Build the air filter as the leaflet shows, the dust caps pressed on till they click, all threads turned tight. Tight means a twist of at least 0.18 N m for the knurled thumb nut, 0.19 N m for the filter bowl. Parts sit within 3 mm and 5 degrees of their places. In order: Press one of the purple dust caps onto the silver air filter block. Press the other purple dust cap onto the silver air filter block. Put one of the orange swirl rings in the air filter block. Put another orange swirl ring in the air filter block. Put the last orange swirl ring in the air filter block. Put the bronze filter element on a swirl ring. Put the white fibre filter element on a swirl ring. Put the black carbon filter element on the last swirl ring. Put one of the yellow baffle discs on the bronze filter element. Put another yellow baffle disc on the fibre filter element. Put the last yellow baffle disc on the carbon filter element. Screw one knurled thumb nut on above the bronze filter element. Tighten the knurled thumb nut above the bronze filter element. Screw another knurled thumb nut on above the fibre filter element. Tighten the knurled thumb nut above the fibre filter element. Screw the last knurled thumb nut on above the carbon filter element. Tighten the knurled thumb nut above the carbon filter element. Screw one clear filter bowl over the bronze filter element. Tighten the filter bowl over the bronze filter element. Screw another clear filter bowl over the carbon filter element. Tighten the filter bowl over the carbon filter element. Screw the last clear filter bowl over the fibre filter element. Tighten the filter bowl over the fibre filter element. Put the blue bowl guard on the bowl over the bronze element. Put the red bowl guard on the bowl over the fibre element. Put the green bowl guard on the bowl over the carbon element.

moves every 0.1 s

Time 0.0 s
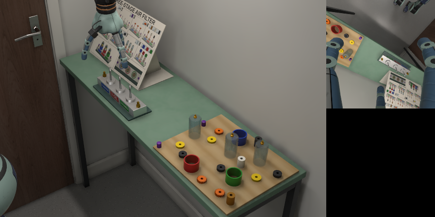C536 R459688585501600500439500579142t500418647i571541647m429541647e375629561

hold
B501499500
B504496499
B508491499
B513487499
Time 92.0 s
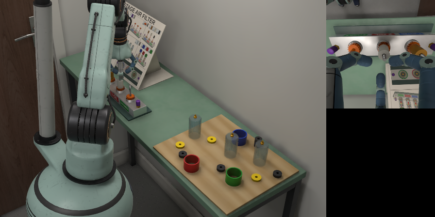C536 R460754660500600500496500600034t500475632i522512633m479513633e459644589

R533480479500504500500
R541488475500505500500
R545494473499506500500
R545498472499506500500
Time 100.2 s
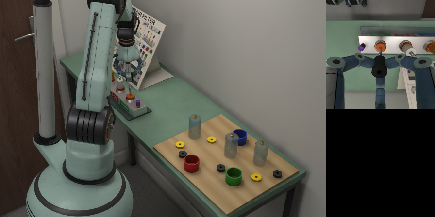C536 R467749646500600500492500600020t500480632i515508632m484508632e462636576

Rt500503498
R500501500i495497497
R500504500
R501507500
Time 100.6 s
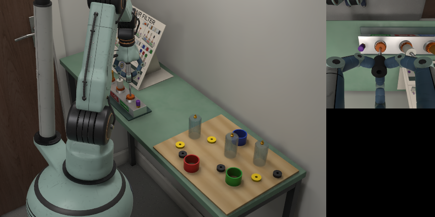C536 R467749646500600500493500600020t500480632i515508632m484508632e462636576

R501510501
R500511501
R500510500
R500507499
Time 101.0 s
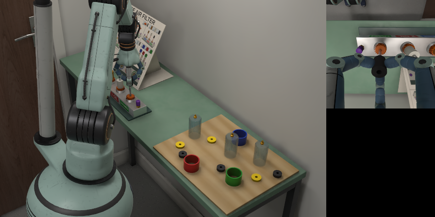C536 R467754646500600500493500600020t500480632i515508632m484508632e462637578

hold
R500501500
hold
hold
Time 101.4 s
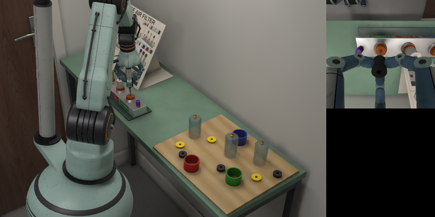C536 R467755646500600500493500600020t500480632i515508632m484508632e462638579

R500503500
R500507500
R500514500
R500519500
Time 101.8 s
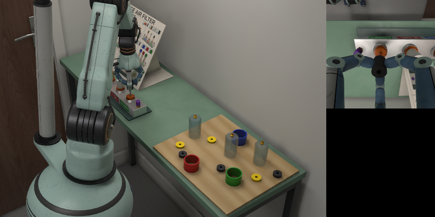C536 R467760646500600500493500600020t500480632i515508632m484508632e463639581

R500521500
R500519500501500499500
R500515500
R500508500500500500500
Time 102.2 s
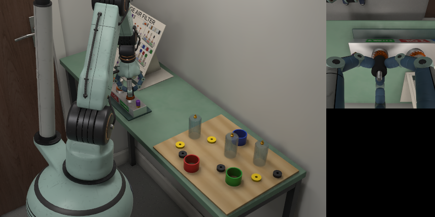C536 R467767646501600500493500600020t500480632i515508632m484508632e463642585

R500504500
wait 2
Rt500503499i496498498m504497497
Rt500501499i499499499m502499499
Rt500499500i501500500m499501500
Rt500497500i503502500m497502500
Rt500495500i504503500m496503500
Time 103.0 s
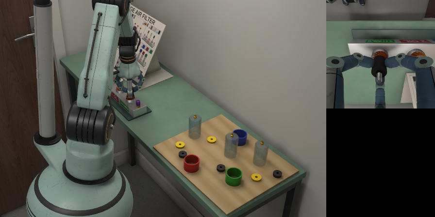C536 R467767646500600500493500600023t500478632i516508632m483509632e463642586

Rt500490501i510506500m491506500
Rt500494500i507505500m493505500
Rt500497500
Rm499501500
